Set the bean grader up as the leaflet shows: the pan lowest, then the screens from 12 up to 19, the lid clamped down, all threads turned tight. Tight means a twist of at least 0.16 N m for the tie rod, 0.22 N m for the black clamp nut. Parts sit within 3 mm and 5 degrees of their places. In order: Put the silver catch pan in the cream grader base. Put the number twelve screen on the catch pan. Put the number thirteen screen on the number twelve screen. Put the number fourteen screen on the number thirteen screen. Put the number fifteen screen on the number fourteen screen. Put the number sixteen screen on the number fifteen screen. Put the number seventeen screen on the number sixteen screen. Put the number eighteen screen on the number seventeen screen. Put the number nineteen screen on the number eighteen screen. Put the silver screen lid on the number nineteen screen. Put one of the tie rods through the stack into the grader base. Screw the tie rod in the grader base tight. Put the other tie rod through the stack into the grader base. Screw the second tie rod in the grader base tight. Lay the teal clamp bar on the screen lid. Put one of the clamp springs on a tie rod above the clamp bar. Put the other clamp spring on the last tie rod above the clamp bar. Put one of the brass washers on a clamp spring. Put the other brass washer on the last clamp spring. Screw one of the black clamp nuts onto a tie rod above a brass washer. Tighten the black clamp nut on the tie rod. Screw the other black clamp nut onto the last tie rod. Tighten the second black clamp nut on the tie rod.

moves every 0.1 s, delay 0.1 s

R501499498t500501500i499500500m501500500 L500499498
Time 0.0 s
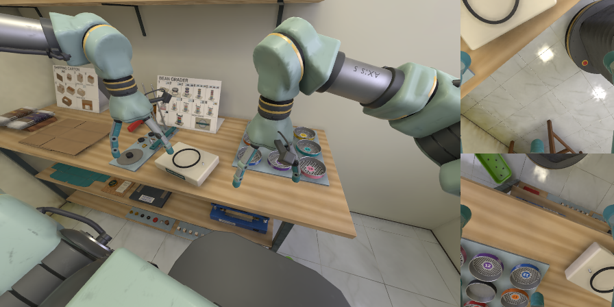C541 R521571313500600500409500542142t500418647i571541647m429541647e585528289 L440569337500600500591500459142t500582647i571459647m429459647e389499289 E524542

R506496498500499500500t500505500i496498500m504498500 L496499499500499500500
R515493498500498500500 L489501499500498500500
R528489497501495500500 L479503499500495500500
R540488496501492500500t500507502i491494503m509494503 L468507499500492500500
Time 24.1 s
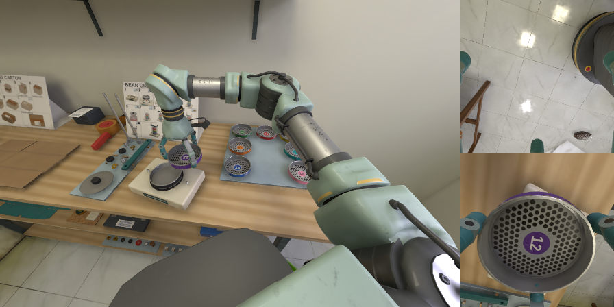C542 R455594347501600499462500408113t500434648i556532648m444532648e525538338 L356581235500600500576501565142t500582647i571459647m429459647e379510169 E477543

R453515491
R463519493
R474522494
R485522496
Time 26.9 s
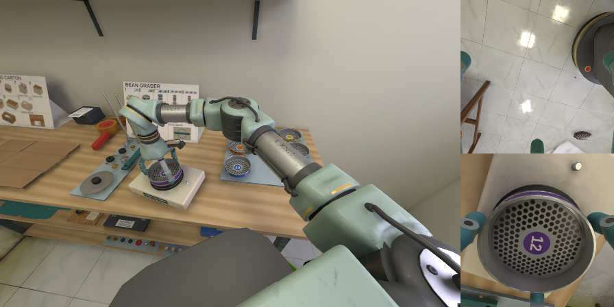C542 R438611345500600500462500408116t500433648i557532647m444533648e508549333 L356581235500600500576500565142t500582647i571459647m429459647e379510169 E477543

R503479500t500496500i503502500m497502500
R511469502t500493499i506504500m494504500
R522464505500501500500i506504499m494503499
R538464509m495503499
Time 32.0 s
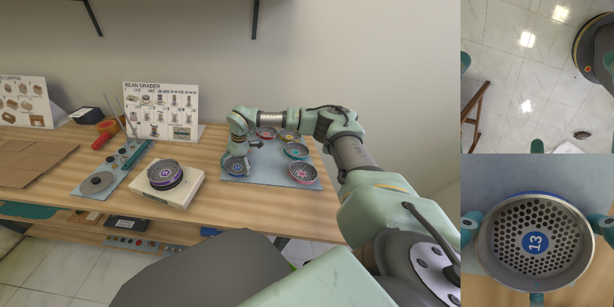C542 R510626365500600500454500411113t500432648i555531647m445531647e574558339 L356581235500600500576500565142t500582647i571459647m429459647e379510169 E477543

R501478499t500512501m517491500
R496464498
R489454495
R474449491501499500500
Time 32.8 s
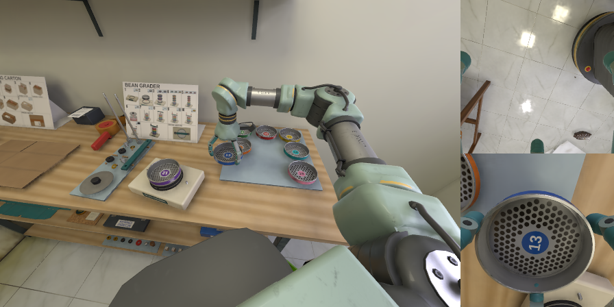C542 R496602362500600500455500411113t500432648i555531647m445531647e564544341 L356581235500600500576501565142t500582647i571459647m429459647e379510169 E477543

R437467480500497500500
R435476479
R434484479500497500500
R433493479
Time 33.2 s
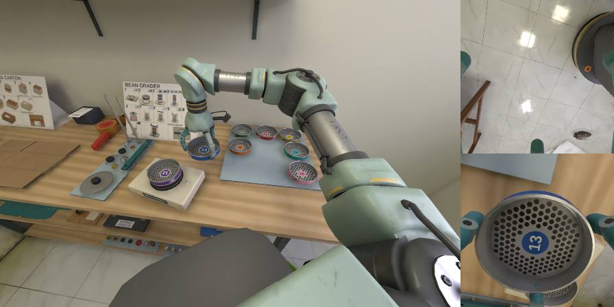C542 R473590355500600500458500409113t500432648i555531647m445531647e542536341 L356581235500600500576501565142t500582647i571459647m429459647e379510169 E477543

R435500479501498501500
R441509481501498501500
R449516484
R463523488
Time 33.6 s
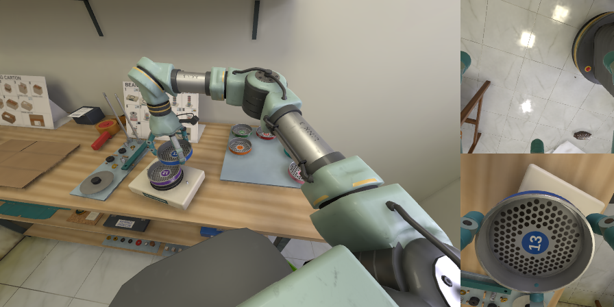C542 R449590348500600500460500408113t500432648i555531647m445531647e519535336 L356581235500600500576500565142t500582647i571459647m429459647e379510169 E477543

R476526492500499501500
R489524496
R497518498
R501510499
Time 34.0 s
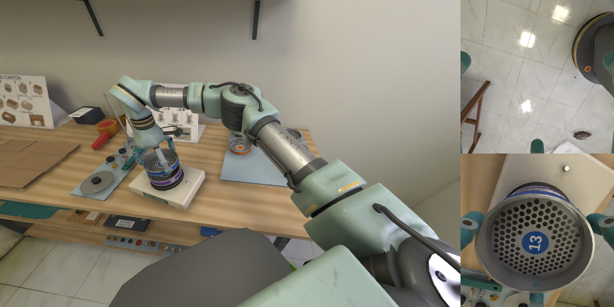C542 R438599345500600500462500408113t500432648i555531647m445531647e508541332 L357581235500600500576500565142t500582647i571459647m429459647e380510169 E477543

hold
hold
hold
hold
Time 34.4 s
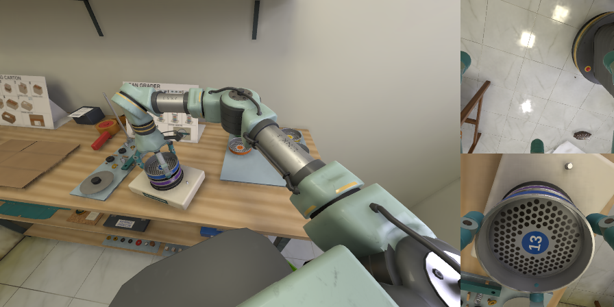C542 R438602345500600500462500408113t500432648i555531647m445531647e508543333 L356581235500600500576500565142t500582647i571459647m429459647e379510169 E477543

hold
hold
R503498499
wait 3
R501502499
R500506499i483489500
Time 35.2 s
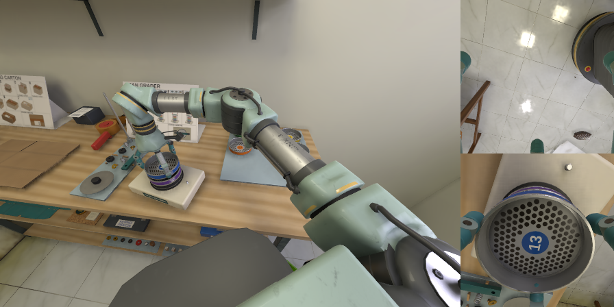C542 R438602345500600500462500408113t500432648i555531647m445531647e508543333 L356581235500600500576500565142t500582647i571459647m429459647e379510169 E477543

R501509498
R501508499
hold
hold
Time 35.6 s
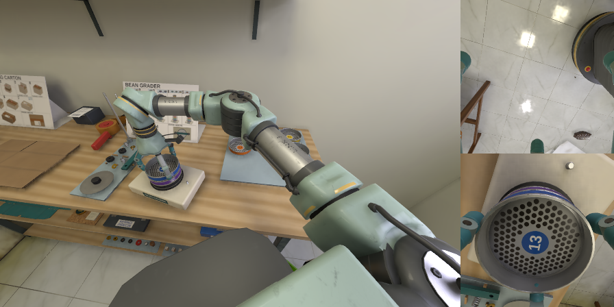C542 R438605345500600500462500408113t500432648i555531647m445531647e508546333 L356581235500600500576500565142t500582647i571459647m429459647e379510169 E477543

R502499499
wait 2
Rt500509501i487493501m513493501
R501498499t500503501i496498501m504498501
Rt500499500i501500500m499500500
R501496499t500498500i502501500m498501500
R502490499t500497500i503501500m497502500
R503483500t500496500i503502500m497502500
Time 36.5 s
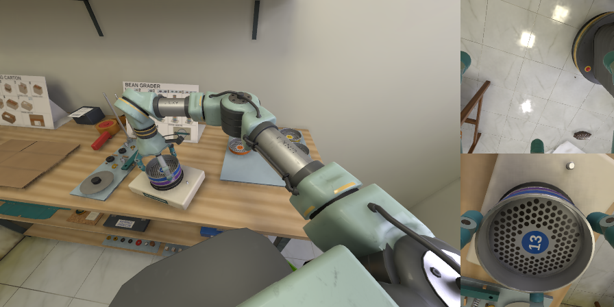C542 R438605345500600500462500408117t500430647i557531647m444532647e508546333 L356581235500600500576500565142t500582647i571459647m429459647e379510169 E477543

R508481501t500493499i508506500m492505500
R515483503500501500500t500496499
R529485508m494504499
R543486513500502500500
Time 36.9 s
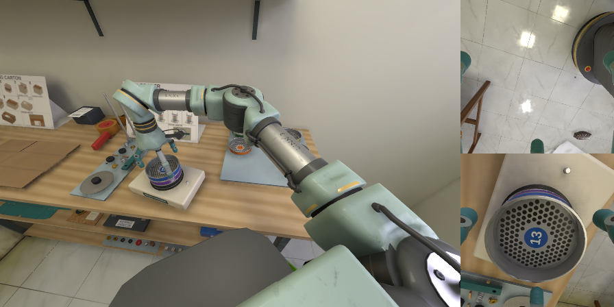C542 R441599345500600500461500408134t500424647i565537647m436536647e513541335 L357581235500600500576500565142t500582647i571459647m429459647e379510169 E477543

R557486518500502500500
R564486520500503500500
R569487521500503500500
R570488520500503499500e562496509
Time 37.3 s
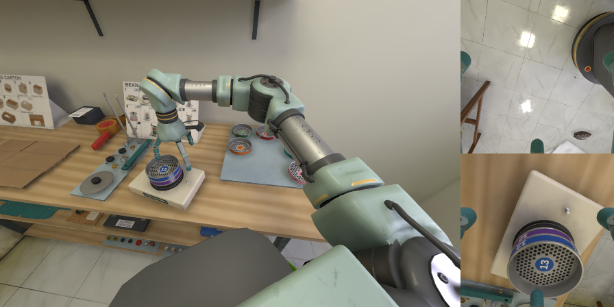C542 R458595351500600501459500409136t500423646i566538647m434538646e528538339 L357581235500600500576500565142t500582647i571459647m429459647e379510169 E477543

R571488521499503499500
R570489521499504499500
R571490522500504500500
R571492521500504500500
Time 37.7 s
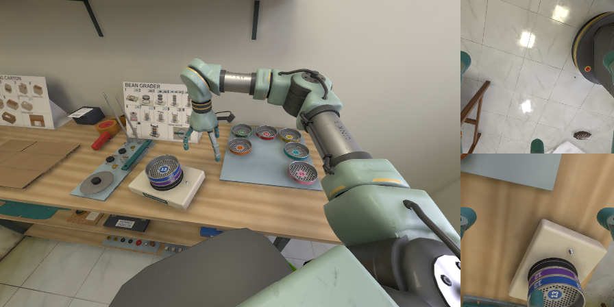C542 R486591360500600500455500411136t500423646i566538647m434538646e557536341 L356582235500600500576500565142t500582647i571459647m429459647e379510169 E477543

R571496522500504500500
R570503521500504499500
R569512521500504499500
R567520521500504500500
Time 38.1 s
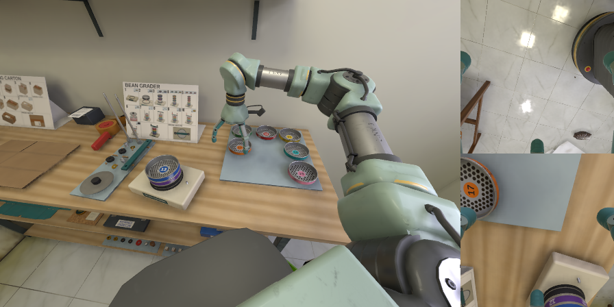C542 R511591367500600500450500413136t500423646i566538647m434538646e577537337 L356581235500600500576500565142t500582647i571459647m429459647e379510169 E477543

R567524522500504500500
R567524522500504500500
R567522521500504499500
R568521521500504499500
